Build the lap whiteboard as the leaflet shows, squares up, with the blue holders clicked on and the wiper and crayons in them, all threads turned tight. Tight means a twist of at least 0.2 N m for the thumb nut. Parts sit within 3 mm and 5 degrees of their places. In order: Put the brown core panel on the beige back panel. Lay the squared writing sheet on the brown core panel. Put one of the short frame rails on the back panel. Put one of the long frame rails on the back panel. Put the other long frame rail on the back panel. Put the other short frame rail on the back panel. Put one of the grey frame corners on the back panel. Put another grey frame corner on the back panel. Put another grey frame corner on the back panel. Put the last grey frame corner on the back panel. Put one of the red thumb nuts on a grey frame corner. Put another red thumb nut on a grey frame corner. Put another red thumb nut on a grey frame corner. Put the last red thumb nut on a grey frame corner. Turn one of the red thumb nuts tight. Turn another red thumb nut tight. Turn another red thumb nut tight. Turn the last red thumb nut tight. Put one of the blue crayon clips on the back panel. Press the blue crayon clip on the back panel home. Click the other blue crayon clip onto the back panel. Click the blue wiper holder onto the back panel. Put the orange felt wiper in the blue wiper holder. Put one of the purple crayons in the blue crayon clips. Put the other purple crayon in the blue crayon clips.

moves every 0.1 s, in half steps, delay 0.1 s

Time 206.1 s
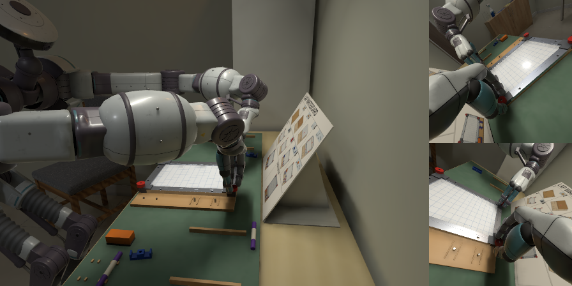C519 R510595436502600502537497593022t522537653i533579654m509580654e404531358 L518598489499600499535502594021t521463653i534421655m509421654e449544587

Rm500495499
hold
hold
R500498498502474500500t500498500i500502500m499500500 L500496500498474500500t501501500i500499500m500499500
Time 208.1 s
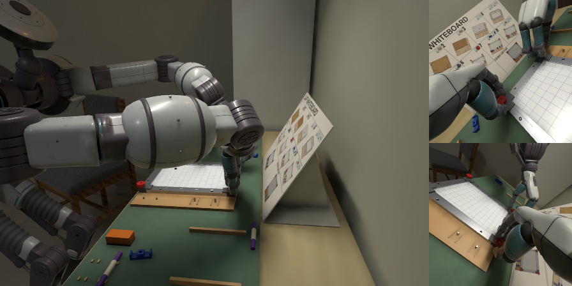C519 R510596436501600504503496600026t521535653i534581654m508582655e411537365 L517599489503600498415503553026t521465653i534419655m509419654e441530607

hold
L500500500
R500502500500506500500t500503500i500501500m501499499 L500500500500506500500t500496500i500504500m500503500
R500502500500522500500t500504500 L500500500500522500500t500494500i500506500m500505500
R500500498500534500500t500504500e474484471 L500500500500534500500t500494500i500506500
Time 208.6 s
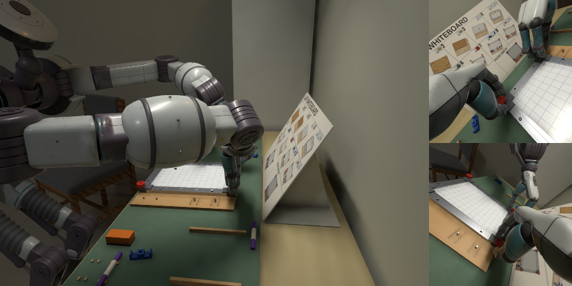C519 R510597436501600504506496600024t522536653i533581654m509581655e410536364 L517599489503600498417504556023t521464653i534421655m509420654e441531607

R498498498500538500500t500504500 L500500502500538500500t500495500i500506500m500501500
R500498500502538498500t500504500 L500500502500538500500t500494498i499504499m500502499
R500500500502538498500t500504500 L502502502498538500500t501481493i498510496m499509496e500506500
R500500498502540500500t500504500 L502502502498540500500t502468487i497517493m499516493
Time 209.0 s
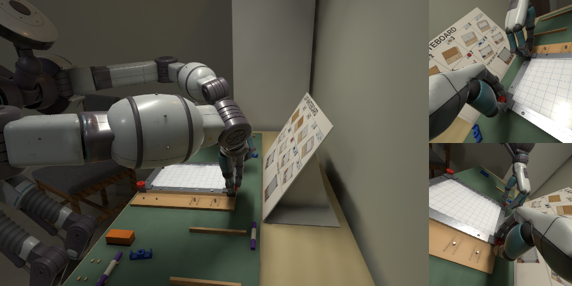C519 R510597436502600504532496595020t522541653i534582654m509581654e404533358 L517599489503600498435504576017t522460654i534423656m509422654e440532608

R498498500500540500500 L502500502500540500500t503464484i497520492m499517492
R498500500500540498500t500504498i500498499m499497499e477464481 L502500502500540500500t502464485
R500500500500538498500t502517494i499490498m499490497 L502502500500540502500m499516493
R500500500500538498500t504530487i498484495m499484493 L502502500500540502500t501466485i497520492
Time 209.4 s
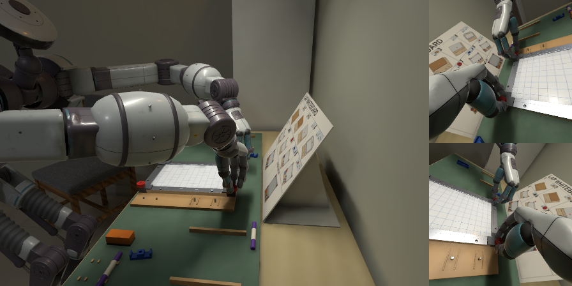C519 R510597436503600503557496582017t521544653i534582654m509580654e400526355 L517599490502600497459504591013t524457653i534424655m509424654e441537606

R500500500500538500500t504531487i497483495m499485494 L502502500500540500500t501467486
R500500500500540500500t504524490i498486496m500490496e490452499 L502504500500540500500t499472489i497517494m500514494e513522476
R500506500500540500500t502514494i498491497 L502510500500540502500t501479491i498511496m500512494
R500508500500538498500t503515494 L502510500500540502500
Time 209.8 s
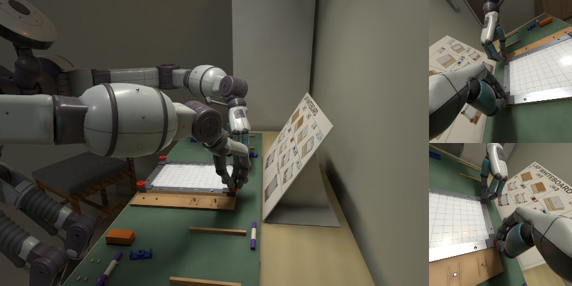C519 R510596437504600503578495563001t521554650i534576653m509576653e398518354 L518598490501600496486504599001t525450651i533430653m508426654e443541602

R500508500500538500500t503516493i498492498e499456510 L502510500500540502500t500478489i498512495m500513493
R500508500498538500500t504517493m499491496 L500510498502540502500t499477489
R500508500498538500500t504518492i499492498 L500510500502540500500
R500508500498538500500m499490495 L500510500502540500500t499475488i497514494m500513493e518504457
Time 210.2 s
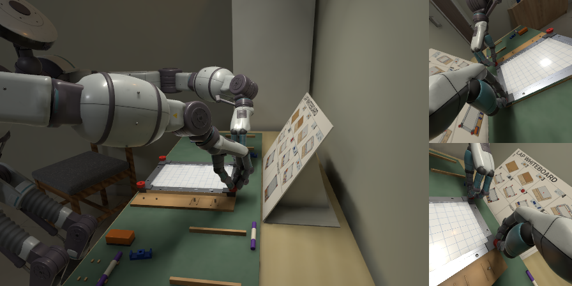C519 R509596437505600503591494540001t520554650i533574653m509575653e398510356 L518598490500600496513505599001t527449650i533429653m508427654e447545594

R502508500498540500500t505519491i498492497 L500510500502540502500
R502508500498536500500t505520490i498491497m500490495 L500510498502536502500
R502508500498526500500e510494511 L498510500502526502500
R502508498498516500500t505522490m499489495e510494511 L498510500502518500500
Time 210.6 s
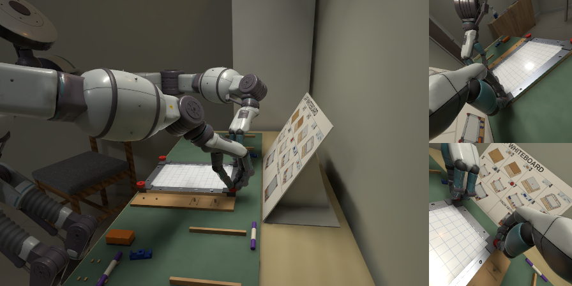C519 R509596437505600502599494516000t520554650i533574653m509575653e399508358 L518598489498600496537505593001t528449650i533428654m508427654e450545587

R504508497498514502500t505523489i498490497 L498510500502516500500
R502502500500496500500 L502502500500496500500
Rt505524488i498490496m500492496
hold
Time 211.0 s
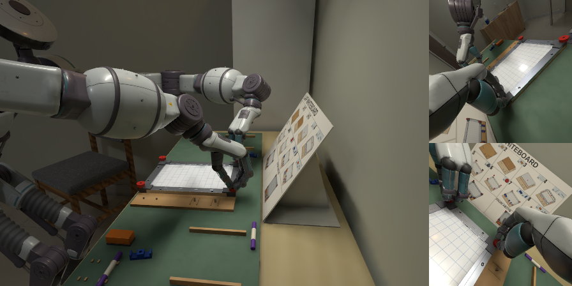C519 R509596437506600502599494513000t520554650i533574653m507568650e399508358 L518598489498600496539505592001t529450651i533428654m508427654e449545586

L500502500
hold
L500504500500504500500
L500508500500514502500
L502512500502524502500
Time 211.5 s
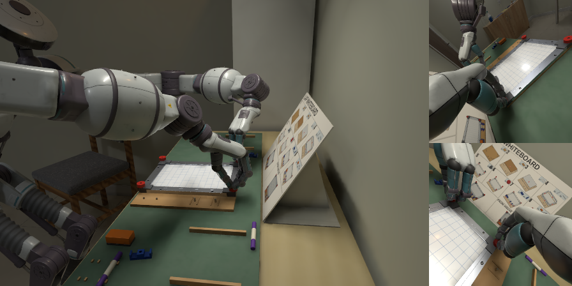C519 R509596437506600502599494513000t520555649i533575653m508567649e399508358 L518598489498600496540504591001t529450651i533428654m508427654e450545585

L502512500502530500500
L500512500502532500500
L500514500500532500500
L500514500500528500500e509496464
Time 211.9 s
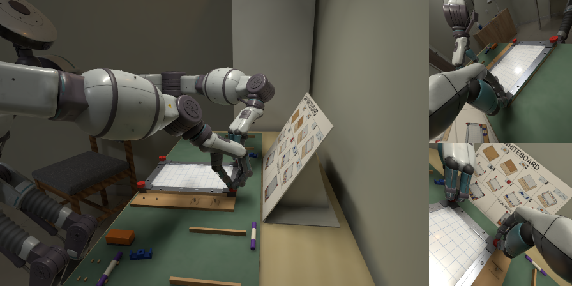C519 R509596437506600502599494513000t520555649i533575653m508567649e399508358 L519598489497600497557504582001t531450651i532428654m508429653e452545576

hold
hold
hold
R504508501498514502500
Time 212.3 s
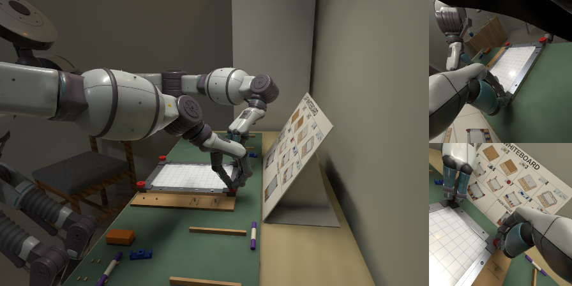C519 R509596437506600502599494513000t520555649i533575653m508567649e399508358 L519598489497600497564504576001t532450651i532428654m508429653e453544574

R504512501497530505500
R504512501496538503500e526496527
R504512501496538503500e524490527
R504512499496538503500e526494529
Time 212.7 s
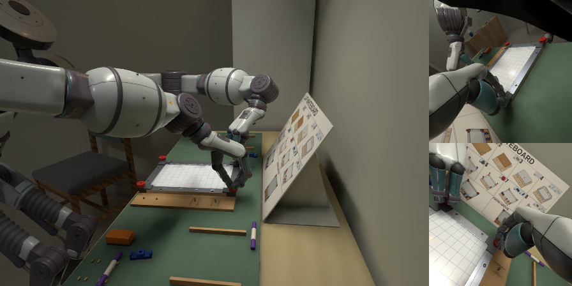C519 R509596438505600501600495494000t519555649i534575653m508567649e402507361 L519598489497600497564504576001t532450651i532428654m508429653e453544574

R504512499498536502500e526498529
R504512499498528500500
R504512497498520502500
R506512497496516503500
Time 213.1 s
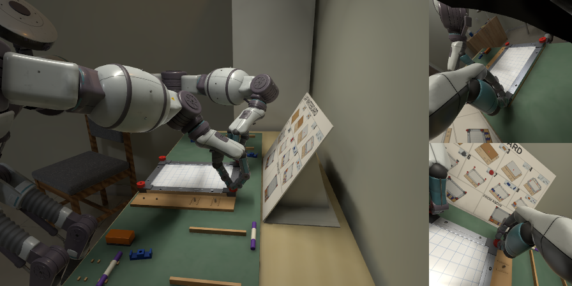C519 R509596438506600500596495473000t519555649i534574653m508567649e406507365 L519598489497600497564504576001t532450651i532428654m508429653e453544574

R506512497496514503500
R506512497498514502500
R505512495498514502500
R505512495498514502500
